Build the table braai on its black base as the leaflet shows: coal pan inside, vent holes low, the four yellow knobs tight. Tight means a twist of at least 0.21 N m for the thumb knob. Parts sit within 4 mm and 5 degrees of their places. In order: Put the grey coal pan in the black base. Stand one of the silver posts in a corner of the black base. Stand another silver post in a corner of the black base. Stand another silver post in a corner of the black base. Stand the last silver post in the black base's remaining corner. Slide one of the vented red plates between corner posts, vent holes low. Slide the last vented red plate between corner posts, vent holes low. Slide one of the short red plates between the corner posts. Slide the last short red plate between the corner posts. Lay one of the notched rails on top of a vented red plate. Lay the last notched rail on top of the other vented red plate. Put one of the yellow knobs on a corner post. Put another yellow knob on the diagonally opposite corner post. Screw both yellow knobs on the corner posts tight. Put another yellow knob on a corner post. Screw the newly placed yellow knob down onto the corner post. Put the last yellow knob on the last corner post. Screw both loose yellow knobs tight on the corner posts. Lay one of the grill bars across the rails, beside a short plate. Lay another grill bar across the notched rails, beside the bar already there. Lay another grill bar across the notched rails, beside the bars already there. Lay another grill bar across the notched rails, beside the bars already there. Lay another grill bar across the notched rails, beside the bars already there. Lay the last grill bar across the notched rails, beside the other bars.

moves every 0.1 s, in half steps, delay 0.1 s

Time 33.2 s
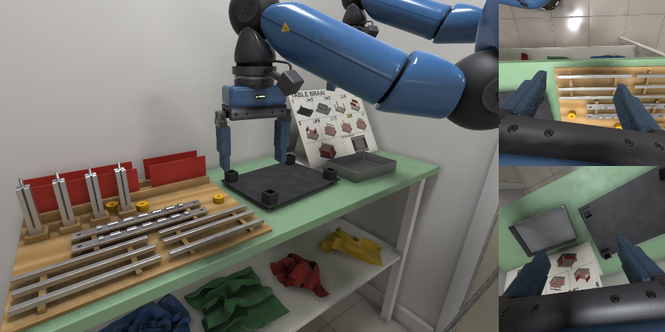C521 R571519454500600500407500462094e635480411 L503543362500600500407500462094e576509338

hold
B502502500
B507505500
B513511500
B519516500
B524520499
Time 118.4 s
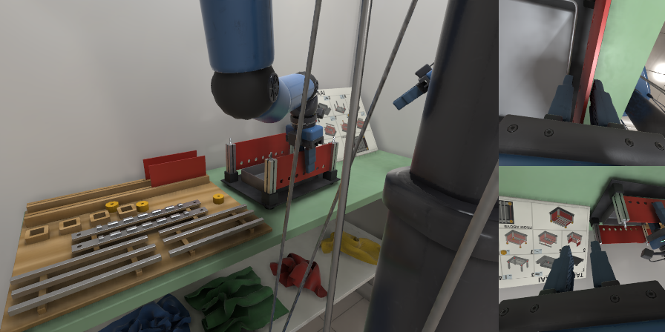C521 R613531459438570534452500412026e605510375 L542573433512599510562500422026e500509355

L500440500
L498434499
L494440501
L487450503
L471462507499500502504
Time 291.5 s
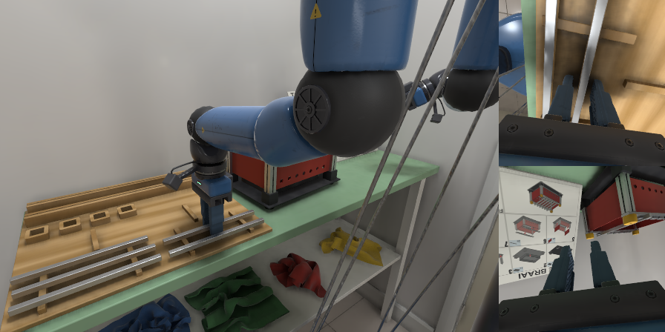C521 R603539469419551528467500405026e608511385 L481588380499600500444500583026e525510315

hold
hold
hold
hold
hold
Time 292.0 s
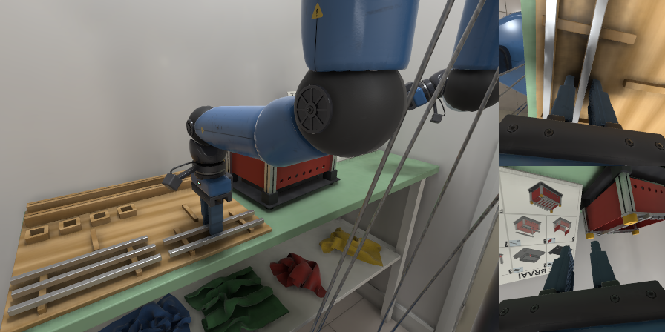C521 R603539469419551528467500405026e608511385 L481588380500600501444499583015e525510315

hold
hold
L500496500
L500472500
L502446504500498500500
L509428513497492499500
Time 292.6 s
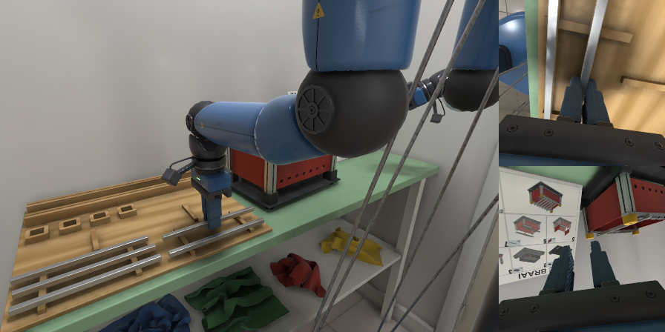C521 R602539469419551528467500405026e608511385 L481586380500600501444499583009e525510314

L516420523497488499500
L524414535500480500500
L531412543500474500500
L534412550499470498500
L536420553499468498500
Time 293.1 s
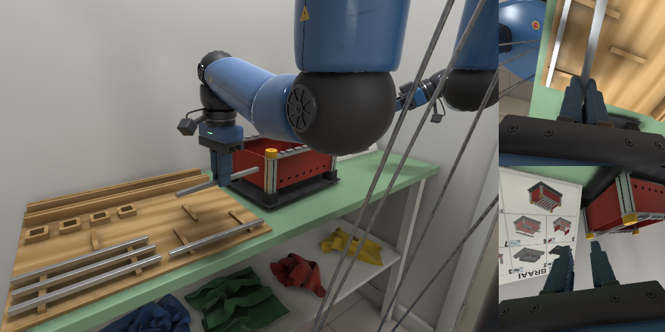C521 R603539469419551528467500405026e608511385 L486564387499600500432500573009e523511316

L540440556500466500500
L542462560502464499500
L542480561501464497500
L542490561499464498500
L543494559500464500500
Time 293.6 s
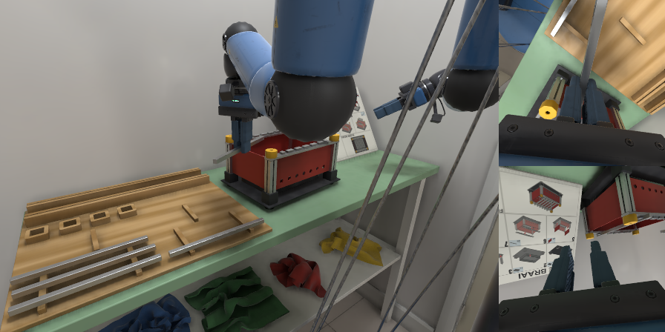C521 R603539469419551528467500405026e608511385 L499549404500600500410500544009e519510328

L543496559502464499500
L543496559502464499500
L542498560500464500500
L542500561500464500500
L542502561502462499500
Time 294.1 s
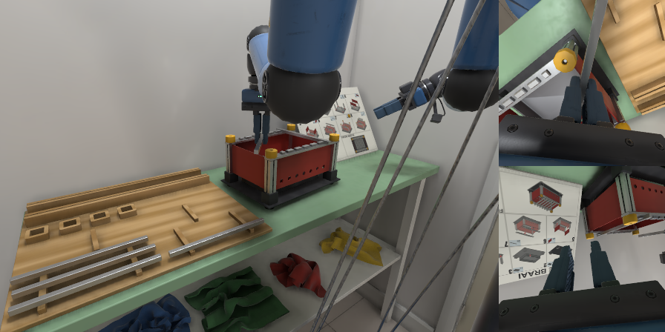C521 R603539469419551528467500405026e608511385 L510549421499600499401500510009e518508342

L543502559502462499500
L543504559500464500500
L542504560500464500500
L542504560502464499500
L543504559502464499500
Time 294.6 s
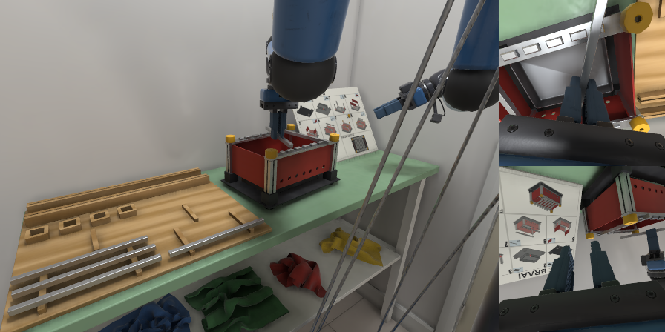C521 R603539469419551528467500405026e608511385 L522551438500600499403499475009e521503358

L543504559502464499500
L542504560502464499500
L540504556500466500500
L533502546500472500500
L524500535502478499500
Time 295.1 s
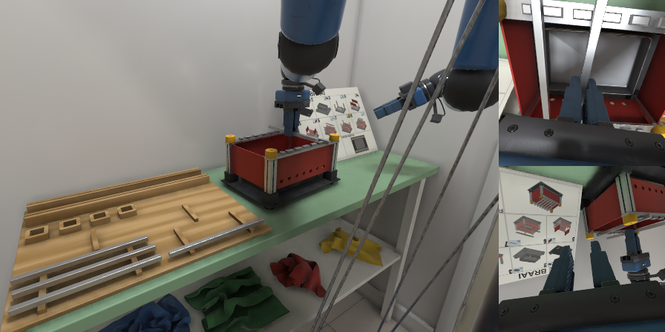C521 R603539469419551528467500405026e608511385 L534553454500600499417499444009e526494373

L514500518502488499500
hold
hold
hold
hold
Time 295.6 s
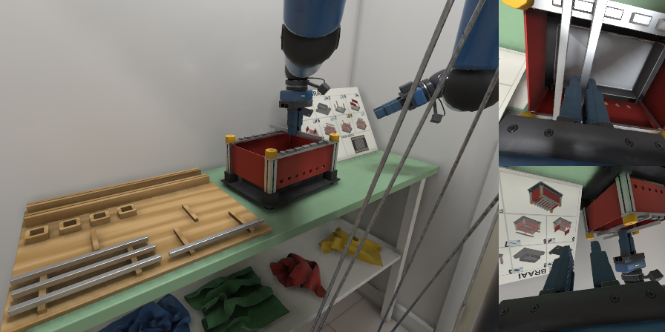C521 R603539469419551528467500405026e608511385 L536553457500600500422500438009e527490378

hold
L500506500
L499514498
L499518498
L500518500
L502512499
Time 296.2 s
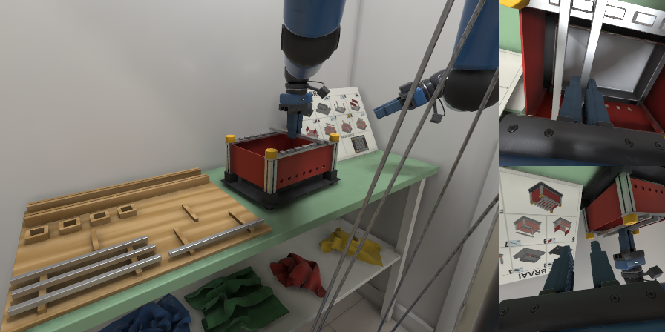C521 R603539469419551528467500405026e608511385 L536555457500600500421500438009e527490378

hold
L500502500
hold
L500504500500500500513
hold
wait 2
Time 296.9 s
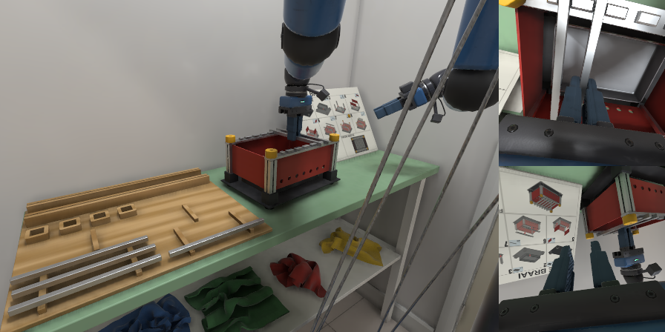C521 R603539469419551528467500405026e608511385 L536557457500600500422500438009e527490379

hold
hold
L500494500
L499470498
L497450495500502500504
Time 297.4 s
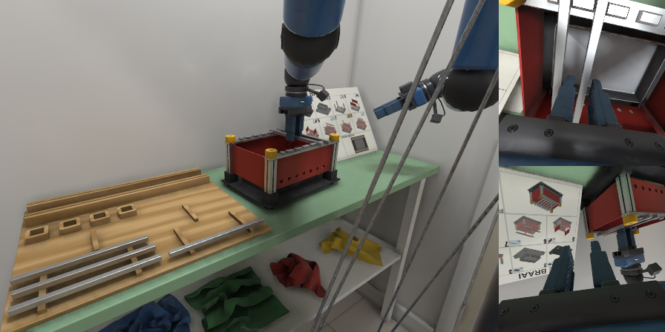C521 R603539469419551528467500405026e608511385 L536556457500600500422500438022e527490378

L491454487500506500500
L486470476500512500500
L475486459500522500500
L463494445500528500500
L457500434498532501500
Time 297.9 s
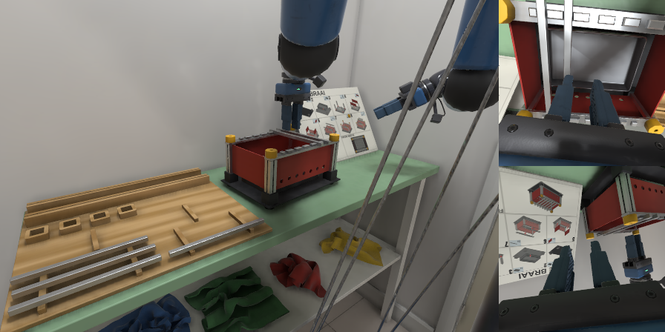C521 R603539469419551528468500405026e608511385 L532548450500600500414500449026e525495372

L456500431498534501500
L456500431500534500500
L456500431500534500500
L456500431498534501500
L456500431498534501500
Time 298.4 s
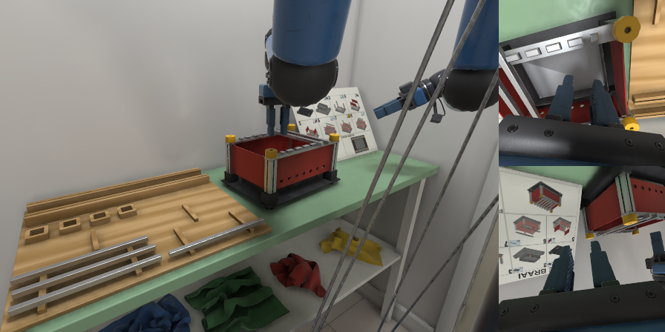C521 R603539469419551528468500405026e608511385 L519547431500600500402500479026e521504354

L456500431500534500500
L457500432500534500500
L457500434499534503500
L460502439499532503500
L467508447498526501500
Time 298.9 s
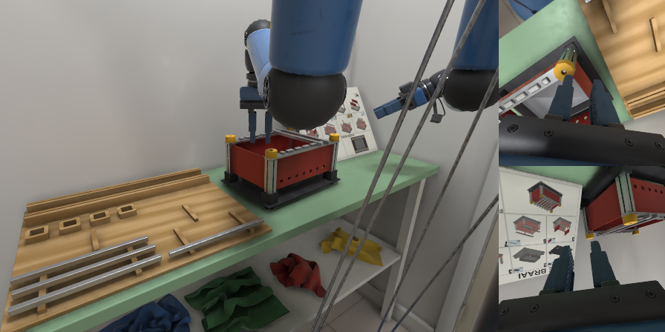C521 R603539469419551528468500405026e608511385 L507547412500600501401500511026e519509337

L470518455498522501500
L466532450500526500500
L459544438500532500500
L457548432500534500500
L456548431500534500500
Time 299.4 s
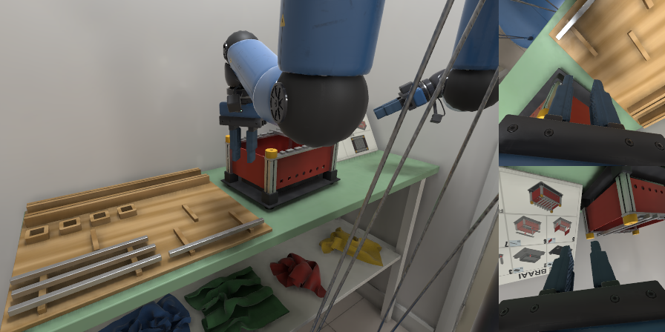C521 R603539469419551528467500405026e608511385 L497555397500600500407500538026e520511323

L456550431501534502500
L456550431499534503500
L456550431499534503500
L456550431501534502500
L456550431500534500500
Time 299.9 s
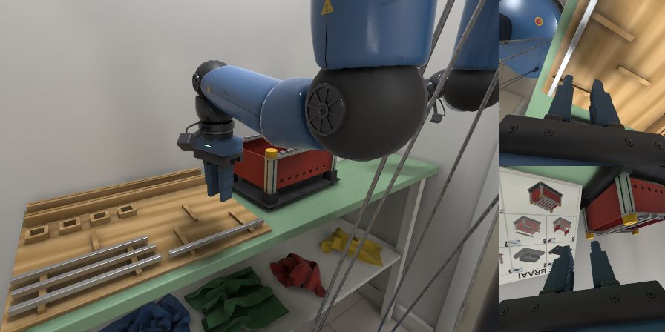C521 R603539469419551528467500405026e608511385 L485569378500600500425500566026e527510311

L457548434498534501500
L463540445499528503500
L472530458499522503500
L485516479
L495504494
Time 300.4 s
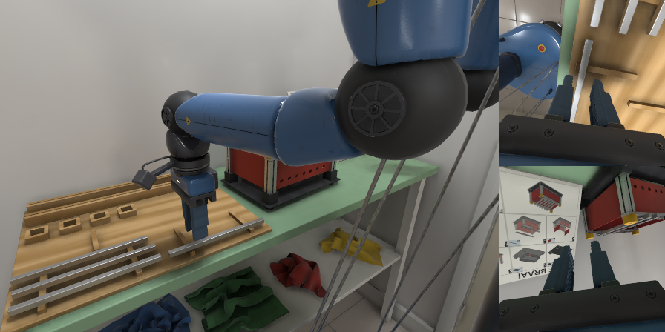C521 R603539469419551528467500405026e608511385 L475580363501600500444500583026e533509309

hold
L500498500500500500500
hold
L504502503
L522512516
L540522527500502500500
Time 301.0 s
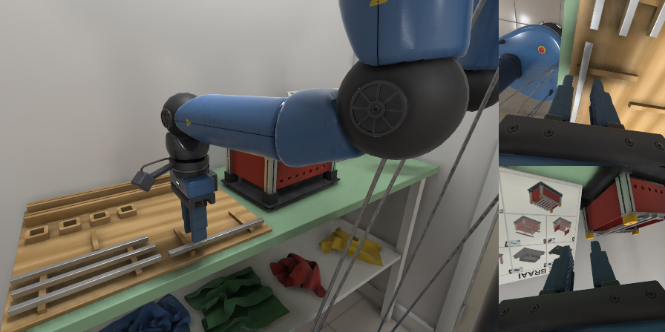C521 R603539469419551528467500405026e608511385 L476581363500600500444500583026e533509309

L546526528
L540526527
L530522519
L518516513
L509508509
